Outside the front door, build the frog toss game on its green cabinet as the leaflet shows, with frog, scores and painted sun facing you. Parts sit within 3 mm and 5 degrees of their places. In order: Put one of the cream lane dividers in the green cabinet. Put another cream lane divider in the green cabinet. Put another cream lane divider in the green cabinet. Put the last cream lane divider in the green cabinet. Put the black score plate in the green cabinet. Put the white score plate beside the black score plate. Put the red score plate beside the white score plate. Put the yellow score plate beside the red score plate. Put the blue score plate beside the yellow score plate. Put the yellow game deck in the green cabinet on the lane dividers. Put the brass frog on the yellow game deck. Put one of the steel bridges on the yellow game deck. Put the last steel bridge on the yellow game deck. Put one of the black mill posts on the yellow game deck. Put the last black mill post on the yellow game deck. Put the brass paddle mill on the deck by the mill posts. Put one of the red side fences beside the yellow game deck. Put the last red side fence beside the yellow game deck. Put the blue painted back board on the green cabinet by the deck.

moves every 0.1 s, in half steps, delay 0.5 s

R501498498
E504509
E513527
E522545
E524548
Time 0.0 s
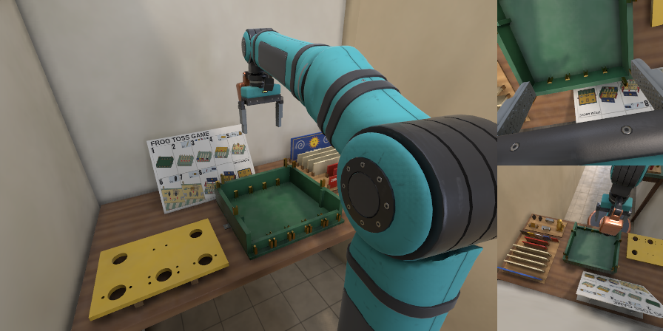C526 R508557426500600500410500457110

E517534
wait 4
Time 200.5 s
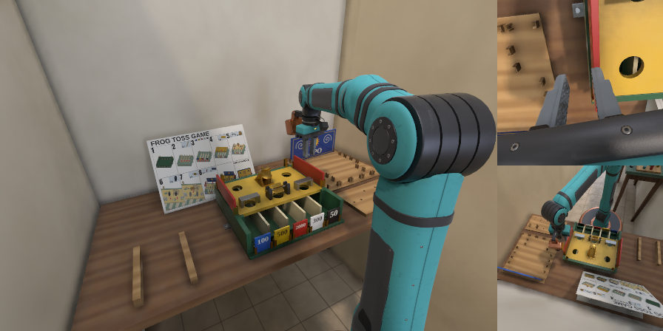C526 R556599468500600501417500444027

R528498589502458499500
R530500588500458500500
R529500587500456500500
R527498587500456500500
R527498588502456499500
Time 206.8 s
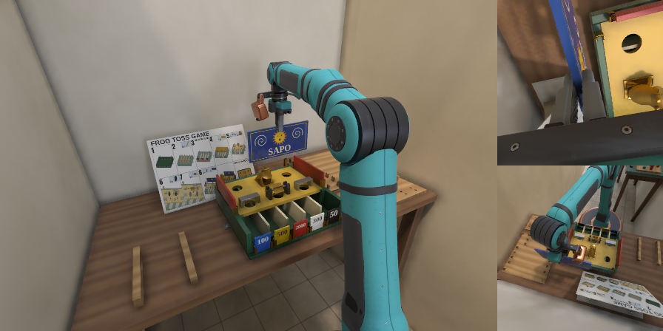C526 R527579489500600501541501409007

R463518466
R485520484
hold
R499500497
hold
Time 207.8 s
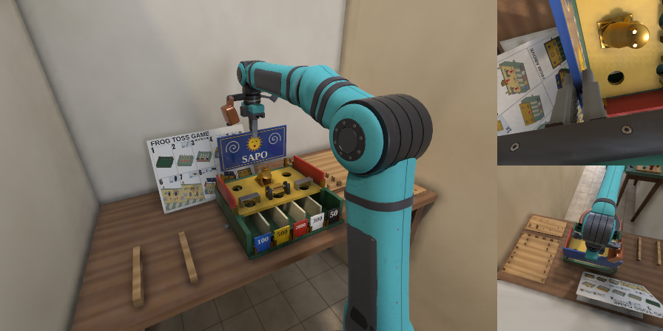C526 R501577468500600500541500409007

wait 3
R501504498
R501512498
R501518498498500499500
R501520498
R501528498
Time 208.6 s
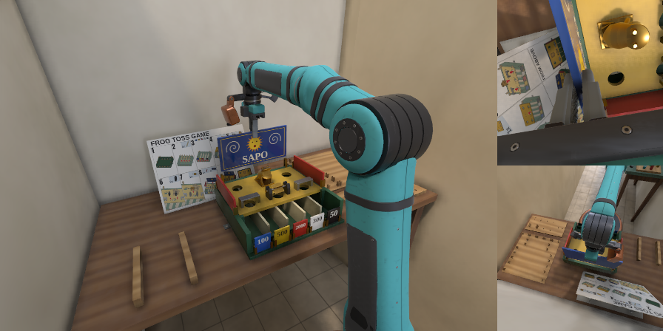C526 R501577468500600500541500409007

R501536498
R501542498
R499540497
R499530497
R501518498502500501521
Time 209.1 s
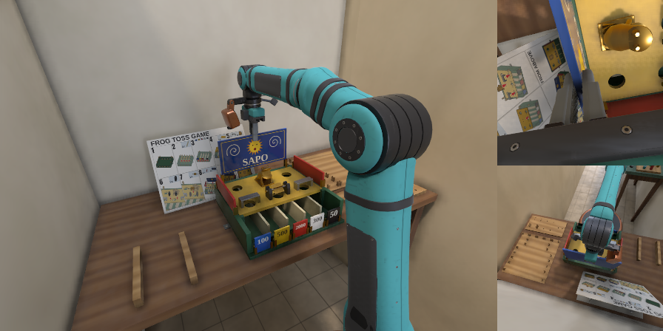C526 R501581468500600500541500409007

R502506496
hold
hold
hold
hold
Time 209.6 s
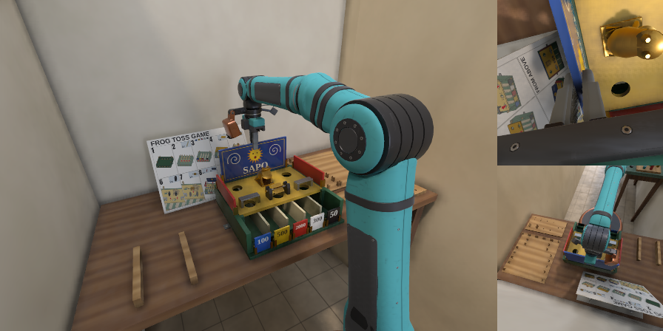C526 R501590468500600499541500409009

hold
R501498498
hold
R501492498
R501474498
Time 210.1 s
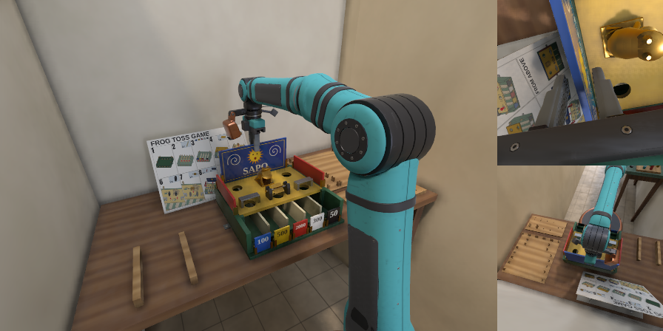C526 R501590468500600500541500409028

R502450496500500500540
R506424487500500500540
R513412471500500500540
R526422442500500500540
R536444415500500500538
R544464399
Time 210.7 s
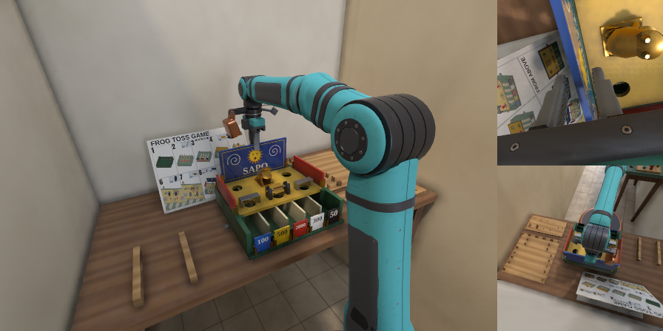C526 R501588468500600500541500409028

R548476394
R549482393
R549482393
R549482393
R548482394
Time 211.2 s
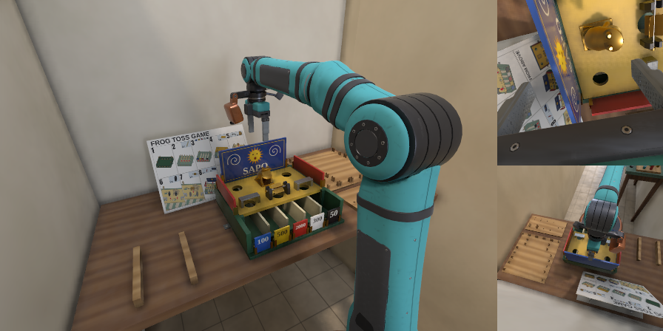C526 R506573457500600500541500409110

R545484402
R538484412
R530488434
R521492454
hold
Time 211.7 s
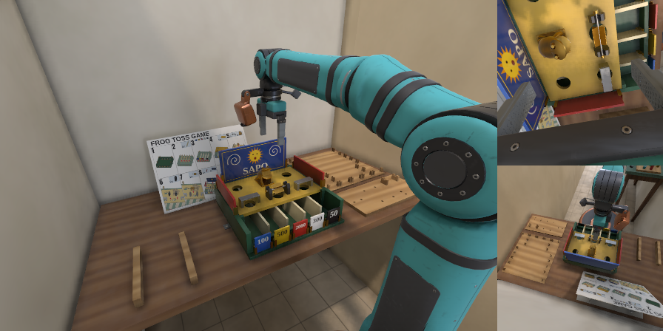C526 R517569433500600500541501409110

hold
hold
hold
hold
hold
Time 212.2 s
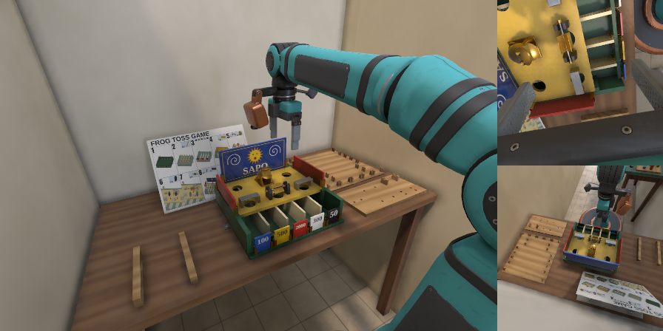C526 R524566417500600500541500409110

hold
hold
R502498496
hold
hold
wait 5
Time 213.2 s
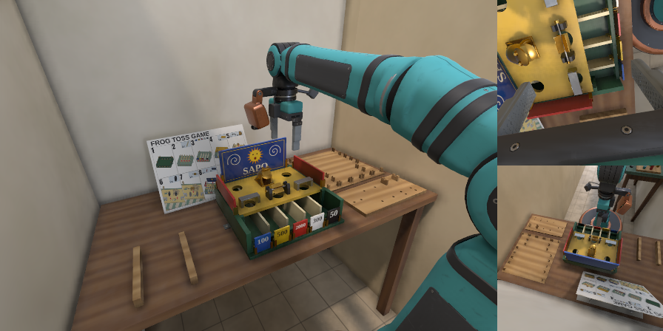C526 R524566417500600500541500409110

hold
hold
hold
hold
hold
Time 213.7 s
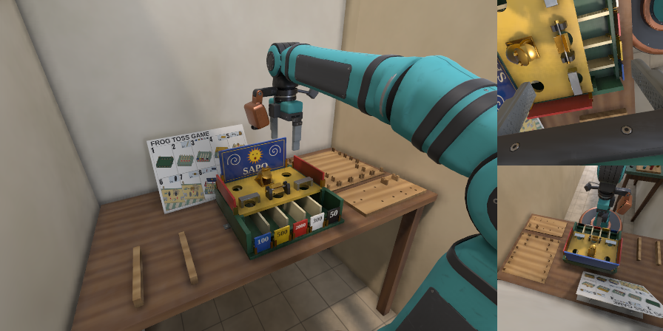C526 R524566417500600500541500409110

done
